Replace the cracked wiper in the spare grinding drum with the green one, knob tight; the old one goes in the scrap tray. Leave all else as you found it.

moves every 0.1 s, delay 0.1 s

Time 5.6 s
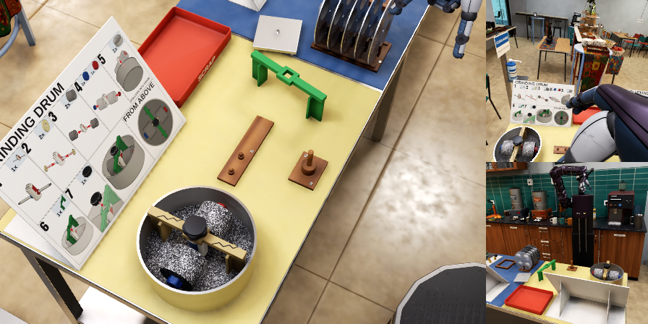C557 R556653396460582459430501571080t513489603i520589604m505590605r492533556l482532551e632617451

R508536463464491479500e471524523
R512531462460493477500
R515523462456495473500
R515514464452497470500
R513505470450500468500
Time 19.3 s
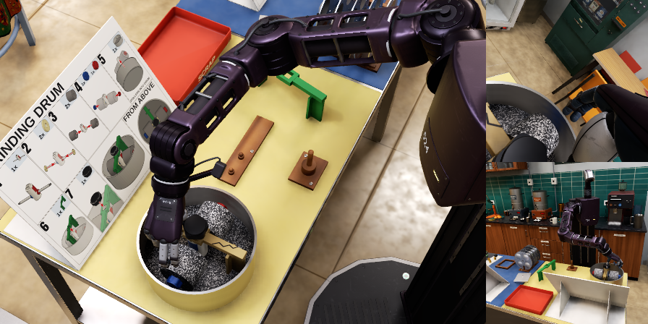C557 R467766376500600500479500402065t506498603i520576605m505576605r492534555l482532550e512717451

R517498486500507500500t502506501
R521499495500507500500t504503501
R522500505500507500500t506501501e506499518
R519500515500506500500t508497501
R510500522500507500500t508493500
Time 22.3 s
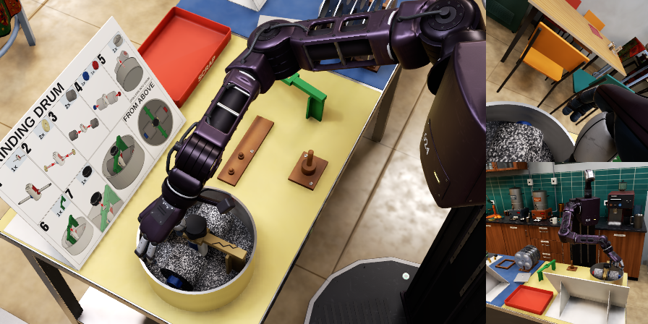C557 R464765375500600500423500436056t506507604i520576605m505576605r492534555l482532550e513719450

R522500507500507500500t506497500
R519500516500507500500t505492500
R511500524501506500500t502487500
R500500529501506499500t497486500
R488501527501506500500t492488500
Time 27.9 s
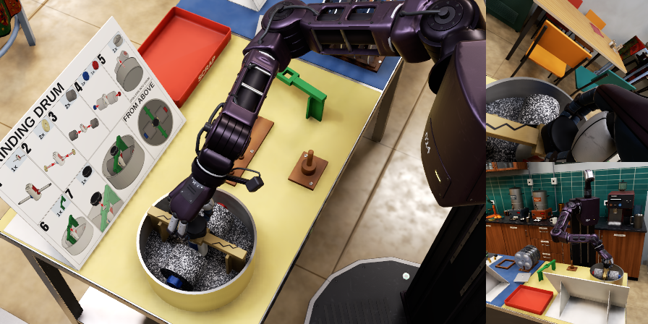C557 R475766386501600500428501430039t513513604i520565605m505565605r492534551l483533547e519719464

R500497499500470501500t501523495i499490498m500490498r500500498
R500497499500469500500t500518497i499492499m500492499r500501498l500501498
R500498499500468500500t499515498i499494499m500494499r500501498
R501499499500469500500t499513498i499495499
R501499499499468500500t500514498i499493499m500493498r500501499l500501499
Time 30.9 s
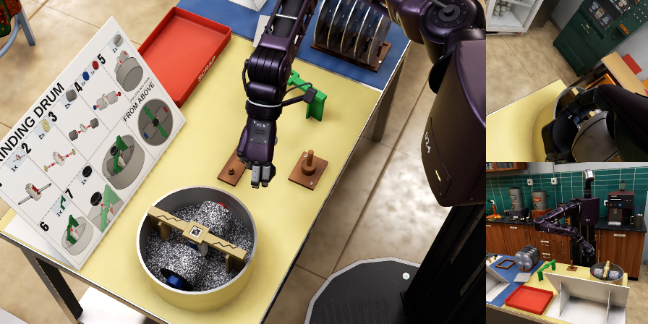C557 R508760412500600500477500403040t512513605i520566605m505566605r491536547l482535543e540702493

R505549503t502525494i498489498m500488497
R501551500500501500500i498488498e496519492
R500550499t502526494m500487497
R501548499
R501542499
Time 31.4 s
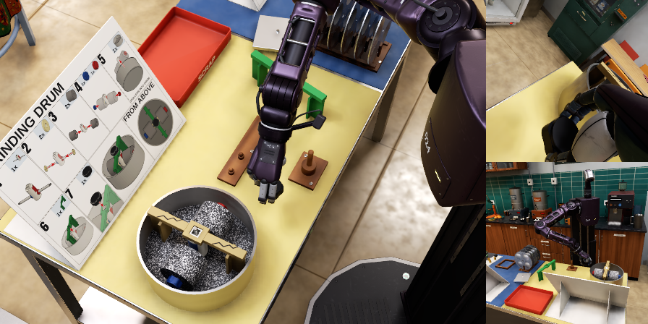C557 R511783415500600500470500405040t512513604i520565605m505566605r491536547l482535543e542711492

R501531499
R500520499
R500513499
R500507499
Rt502525494
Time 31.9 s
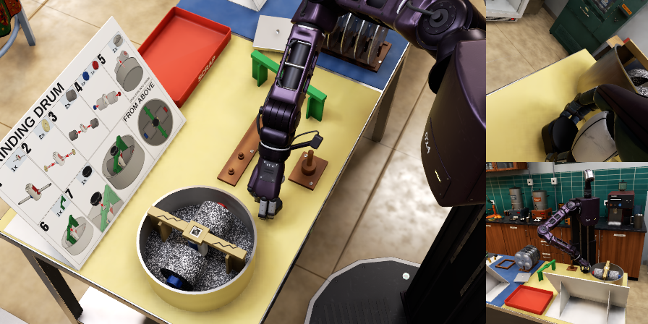C557 R511798415500600500470500405040t512513605i520565605m505566605r491536547l482535543e540718488

hold
hold
Rt501513498i499494499m500494498
Rt500501500i500500501m500499500
R501499499t500498500i500502500m500502500
R501496499t500496500i500504500m500504500
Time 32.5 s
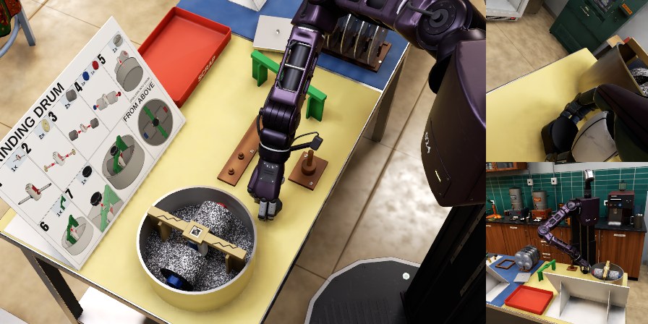C557 R511798415500600500470500405042t512512605i520566605m505566605r491536547l482535543e540718488

R500488499t500490500i500510500m500510500r500500501l500500501
R500477499m500508500r501497503l500499504
R500464500t500495500i500504500r500498505
R500453499m500501500r500499503l500499502
R500446499t500501500r500500502l501499503
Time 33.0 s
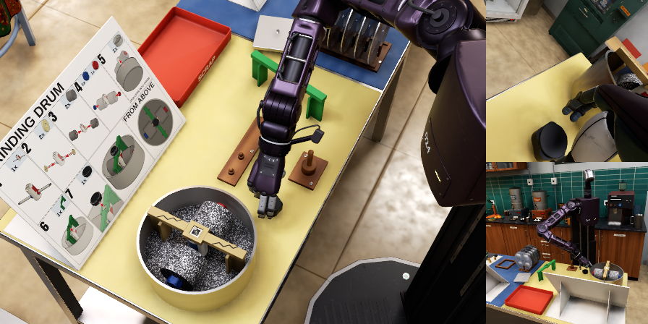C557 R511790415500600500470500405061t512502605i520576606m505576605r492534550l482534546e541715490

R499445497501500501500r500500502
R495445494502501503500l501499502
R489448489503502506500r500500502l500500502
R481458482505503510500r500500502
R473469475506503514500e472499482
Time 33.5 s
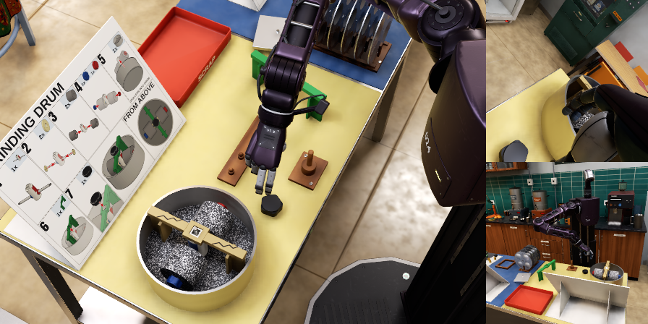C557 R509764413496600502469500405060t512503605i520575606m505576605r492534553l482532549e542704494

R469483472507504516500r500500501
R468494471508505517500r500500501
R468501471508505518500
R468503470508505519500
R468504470507505518500
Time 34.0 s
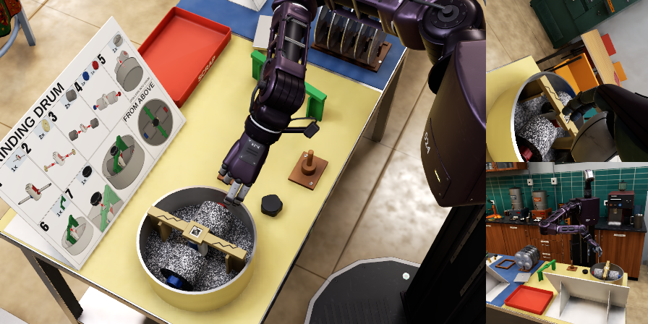C557 R494756401470594515462502408060t512503605i520575606m505576605r492534555l482533550e527708481

R468505471507505518500
R470508473507504517500
R474512475507504516500
R483516483505502511500
R492518491503501506500
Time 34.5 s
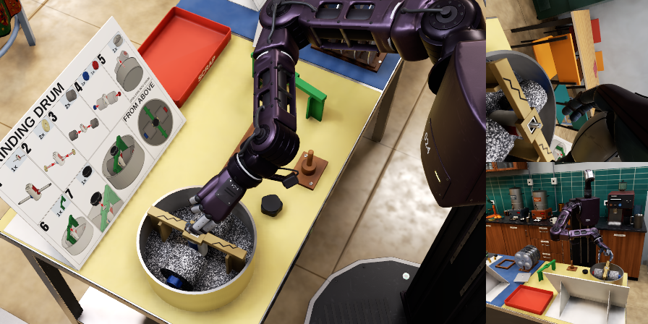C557 R478758388447580528454500411060t512503605i520575606m505576605r492534555l482533550e518718463

R499514498e501505496
hold
R501501499
hold
hold
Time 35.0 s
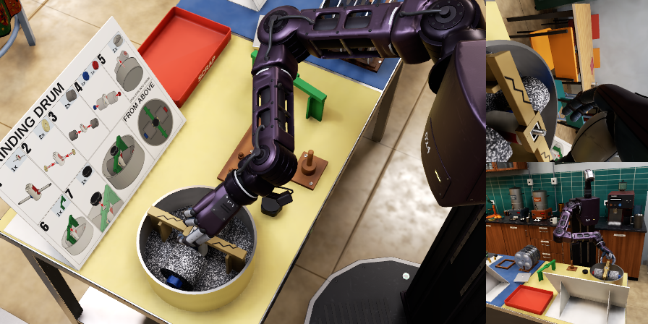C557 R475763386443577530453500412060t512503605i520575606m505576605r492534555l482533550e517720460

R501510499t500504500i500496500m500496500
R501520500
R501525500i500499500m500498500
R501522499t501516499i499493500m500492499r500500498l500500499
R502514499t500505500i500498500m500497500r500500499l501500500
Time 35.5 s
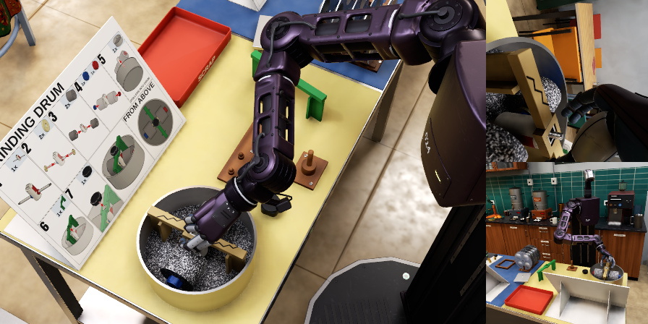C557 R475770386443577530453500412053t512507605i520572606m505573605r492534555l482533550e519724459

Rt500497500i500501500m500501500r500500501
Rr500500501
Rm500502500
hold
R500500499t500505500i500496500m500495500
R500501499t500505500
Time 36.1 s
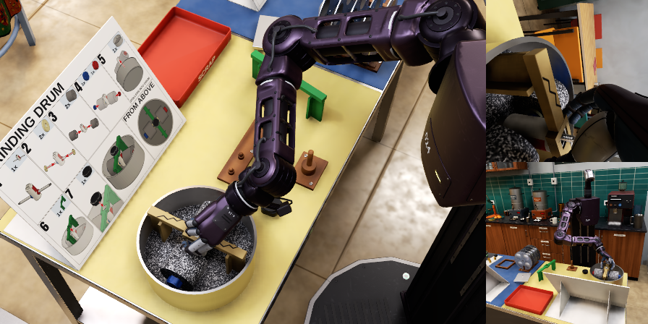C557 R476772386443577530453500412052t512507605i520572606m505572605r492534555l483533550e520725459

Rm500495500
Rt500504500i500495500m500495500
Rt500504500i500495500m500495500
Rt500504500i500495500m500495500
Rt500504500i500494500m500495500
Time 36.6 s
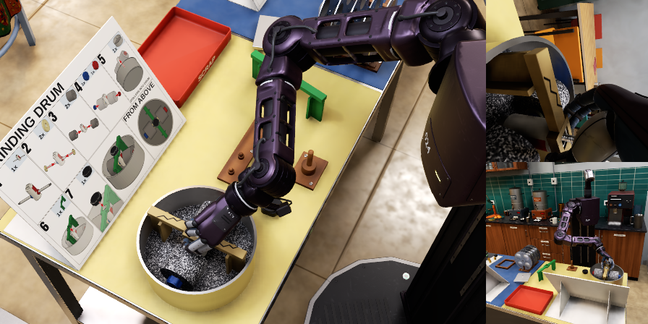C557 R475773386443577530453500412038t513514605i520565606m505563605r492534555l483533550e520726459

R501498499t500504500i500494500m500495500
R501497499t500502500i500493500m500499500
R501495499t500505499i500497499m500498499
R501493500t501514497i499494498m500494498r500500498l500500498
R501491500t502523494i498490497m500490496
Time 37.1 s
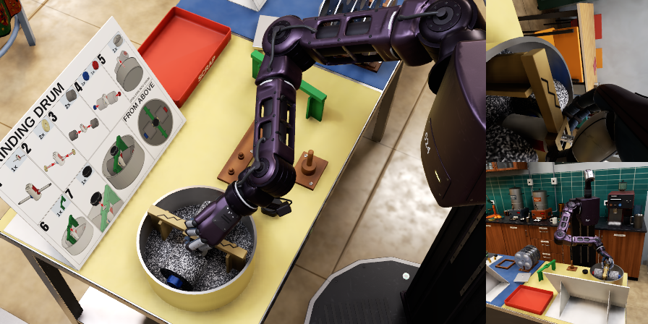C557 R475772386443577530453500412031t513516605i520559606m505560606r492534555l483533550e520725459

R501492499t502523493i498488497m500489496r500500497l500500498
Rt502523494i499487497m499488496l501500498
Rt501523493r500500498
Rr500500498l500500498
R501499499r500500498l500500498
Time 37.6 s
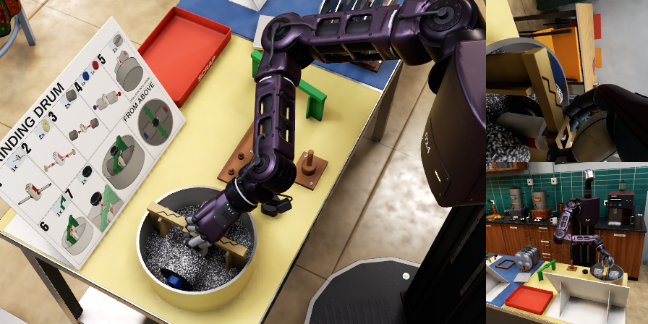C557 R475769386443577530453500412028t513518605i520559606m505559605r492534552l483533547e519724459

R501497499
R501488499t502523493r500500498l500500498
R501476499
R501461499e490479504
R501449499e487472503
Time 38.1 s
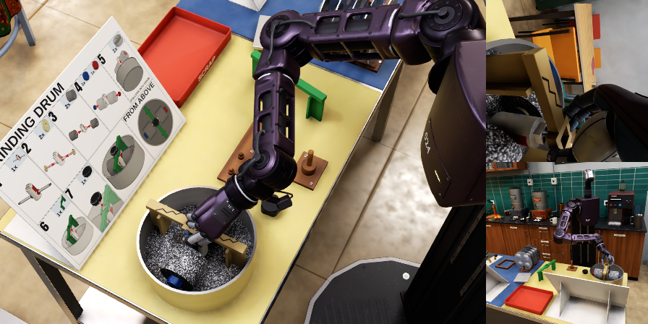C557 R475765386443577530453500412028t513518604i521559606m505559605r492533549l482533544e518722460

R501441501r500501499l500501499e487467504
R501441505500502500500e486455506
R501448518500505500500e491446514
R501459532501508500500e500444525
R502479546500511499500r499501499l500501500e512454532
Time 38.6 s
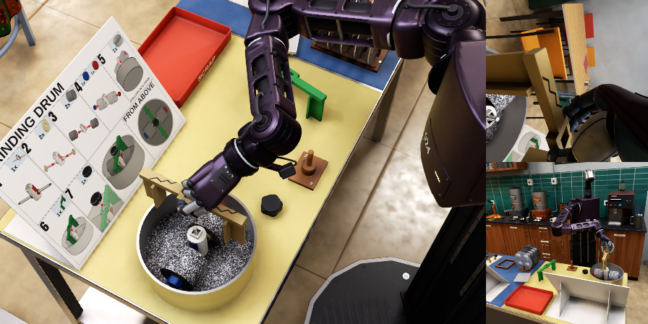C557 R475739389444576531451499413028t513518604i521559606m505559605r492534548l482534543e512704463

R502496554500513499500e520467536
R502509556500514499500e525486535
R501513556500514500500e529498535
R501515555500514500500e531503533
R501515556500514500500
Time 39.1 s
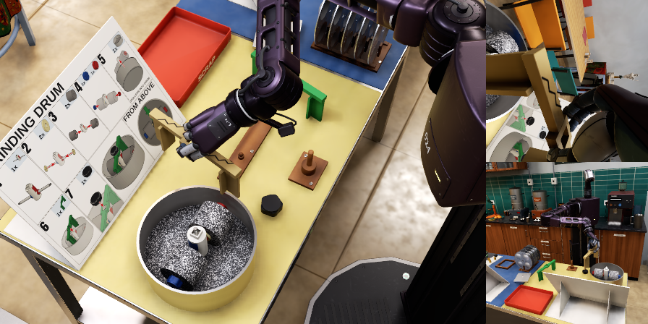C557 R476737415452577542434500425028t513518604i521559606m505559605r491535547l482535543e522691480

R500515556501513500500
R499516557501513500500
R498515557500513500500
R497515556500513500500
R495514556500513500500
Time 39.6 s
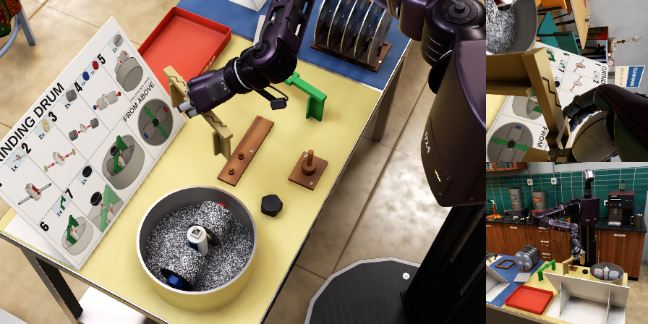C557 R475745443462577551419500441028t513518604i521559606m505559605r491535547l482535543e538693494

R494514556500513500500
R492514556500513500500
R491514555500512500500
R489513555500512500500
R487512555500511500500
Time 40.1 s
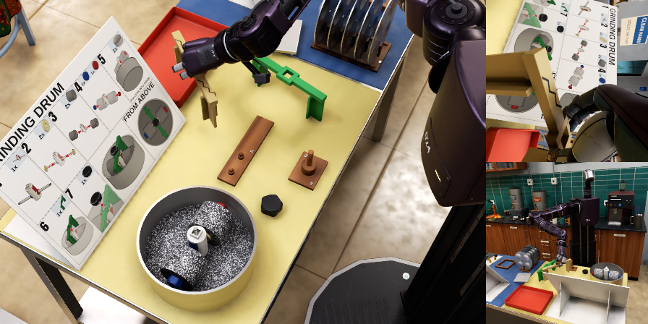C557 R471752472474578558408500460028t513518604i521559606m505559605r491535547l482535543e549693499

R484512555500511500500
R481511555500511500500
R480511553500510500500e488501495
R480511552501510500500
R481515548501509500500
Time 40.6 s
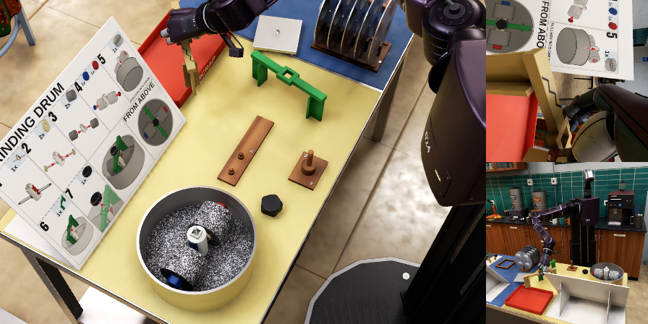C557 R463759499486578561403500478028t513518604i521559606m505559605r491535547l482535543e548694499

R484520541500508500500
R490522526500505501500
R495521510i498487496r500501500
R499514500
hold
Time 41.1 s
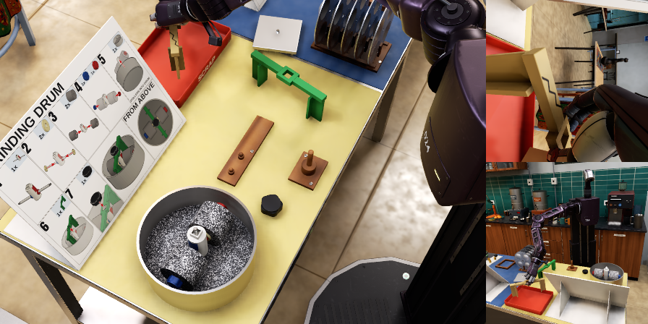C557 R456769517493578562401500489028t513518604i520559606m505559605r491535547l482535543e540699494

hold
hold
R501509499501500500500
R501518500
R501523500502500500500
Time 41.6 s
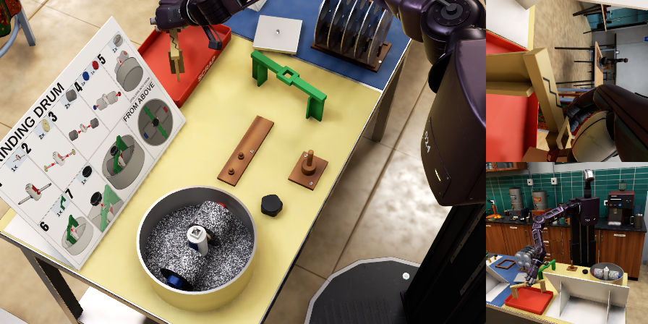C557 R456771516493578563401500489028t513518604i520559605m505559605r491536547l482535543e540701493

R501521499
R501516499
R501511499
hold
hold
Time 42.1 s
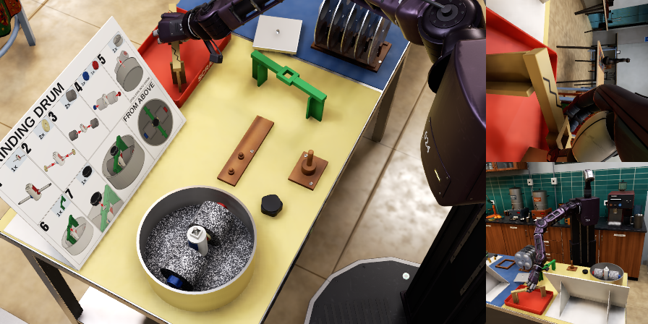C557 R456781517493577564401500489028t513518604i520559605m505559605r491536547l482535543e537706490

R501500498
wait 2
Rt501512498i499494499m500494499
R501497499t501500500i501500500m500499500
R501488499t500498500i500502500m500502500
R502477499500499500500t500496500i500504500m500504500
R510466496500497500500t500491500i499511500m500511500r500500501l500500501
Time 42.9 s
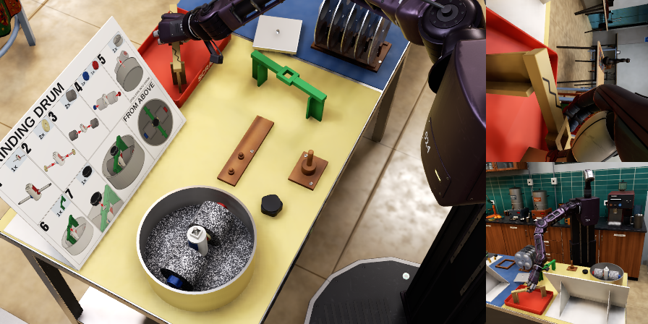C557 R456780517493577564401500489032t513515605i520560606m505560606r491536547l482535543e537706491

R521462491500494500500t500491500i500511500m500511500r500499504l500499503
R536471484500489500500t500494500r500499503l500499502
R546485479500485500500t500498500r500499505l501499504
R553495477500483500500m501501500r500499504l500500503
R555499476500483500500t500501500r500499504
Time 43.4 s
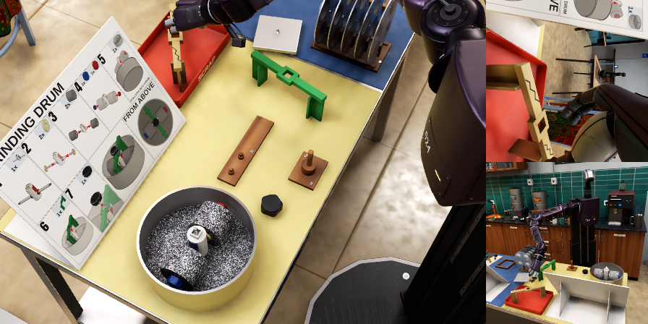C557 R468766512484576562403500475053t512506605i520572606m505572606r491535551l482534546e553696501

R555500476499483500500r500500502l500500501
R554500476499483500500l501500501e545483506
R554500476500482499500
R555500475500482499500e545487502
R554500476500483499500l500499501e547489499
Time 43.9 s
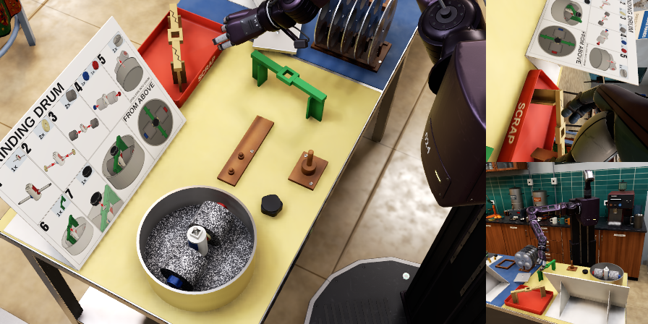C557 R494766501467576555414500449052t513507605i520572605m506572606r491534555l482534549e575687506

R553500476499483500500e548494495
R551504477500483500500e548498493
R545509480500485499500e546506491
R529515486500490499500
R514518492499495499500
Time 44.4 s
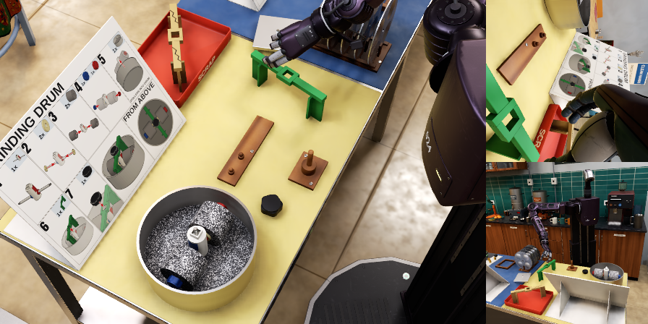C557 R519767490453576545431500427052t513507605i520572605m506572606r491534555l482533550e598685504

R503514497
R500506499
hold
hold
R500506499
